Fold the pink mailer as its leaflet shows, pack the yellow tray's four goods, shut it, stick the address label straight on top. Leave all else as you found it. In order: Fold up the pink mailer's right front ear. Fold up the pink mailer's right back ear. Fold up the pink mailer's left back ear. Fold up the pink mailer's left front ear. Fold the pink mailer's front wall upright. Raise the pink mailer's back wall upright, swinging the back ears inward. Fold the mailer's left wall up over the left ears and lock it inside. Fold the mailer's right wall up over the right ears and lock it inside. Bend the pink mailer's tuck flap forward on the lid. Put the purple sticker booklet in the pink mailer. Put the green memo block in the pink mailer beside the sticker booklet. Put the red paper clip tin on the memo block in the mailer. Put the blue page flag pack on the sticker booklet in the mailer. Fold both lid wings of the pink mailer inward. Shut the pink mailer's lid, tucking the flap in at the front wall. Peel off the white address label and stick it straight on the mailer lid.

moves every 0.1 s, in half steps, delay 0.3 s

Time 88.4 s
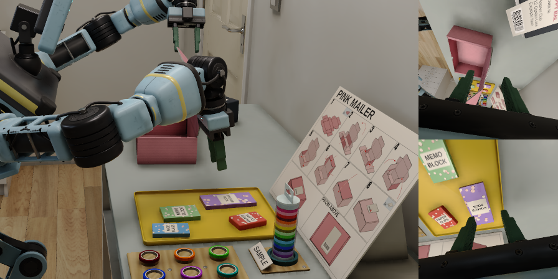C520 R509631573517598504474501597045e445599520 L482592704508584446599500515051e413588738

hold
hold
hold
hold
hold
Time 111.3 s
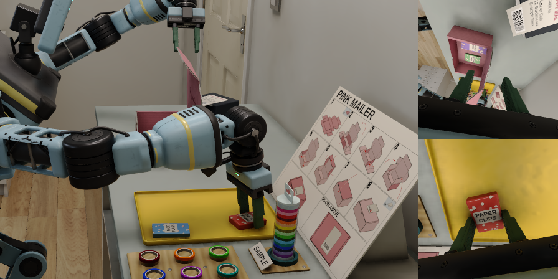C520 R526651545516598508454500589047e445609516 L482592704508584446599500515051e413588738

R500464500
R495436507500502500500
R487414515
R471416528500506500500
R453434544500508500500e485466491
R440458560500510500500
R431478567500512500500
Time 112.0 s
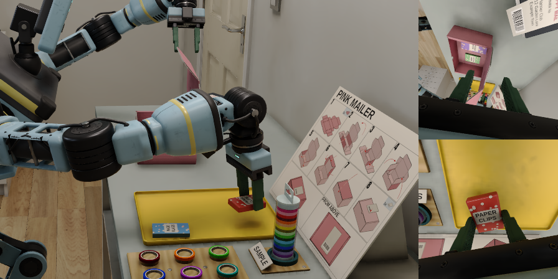C520 R524636548516598508455500589047e445602518 L482592704508584446599500515051e413588738

R427492570500512500500
R429496571500512500500
R427498572500512500500
R427496572500512500500e501484507
R427496572500512500500e501480512
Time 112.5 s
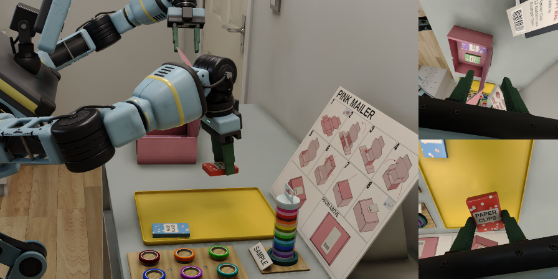C520 R506628564517598506464500593047e442599514 L482592704508584446599500515051e413588738

R428496574501512502500
R430498575501512502500
R435496579502512499500
R446498583502510499500e521476547
R460500592500508500500e527472563
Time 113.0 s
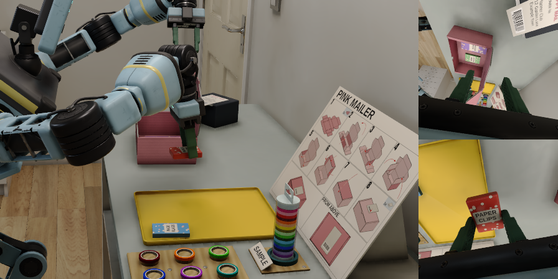C520 R488627582517598504475501597047e442596516 L482592704508584446599500515051e413589738

R475502598e530476578
R488504601501504502500e530484583
R493504602e526486589
R496504602502502499500e523488594
R496504602502502499500e517490596
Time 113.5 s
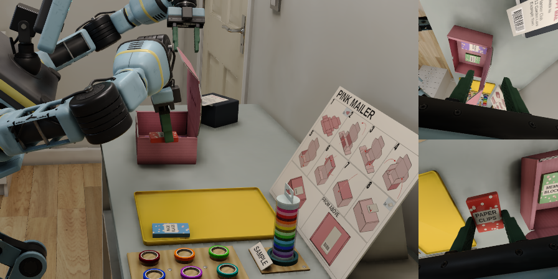C520 R475627606518598502482501598047e449590532 L482592704508584446599500515051e413588738

R496504602500504500500e510490597
R496504592e505496590
R497502574e500496574
R499502547502500499500
R500500520
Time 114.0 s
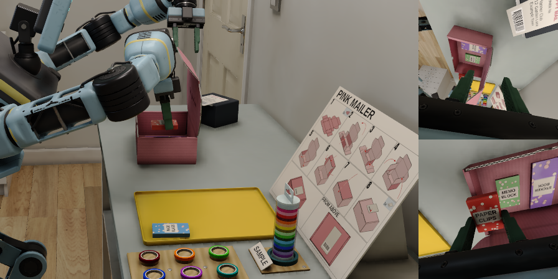C520 R474628636517599502486500599047e454586563 L482592704508584446599500515051e413588738

R500500503
hold
hold
hold
R503524500
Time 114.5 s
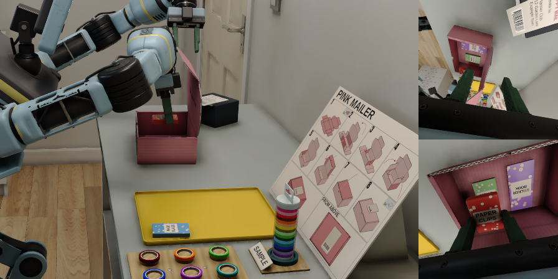C520 R473628645517598502486500599047e454586568 L482592703508584446599500515051e413588738

R507550502
R511574501
R510580500
R506568501e509528495
R503546500
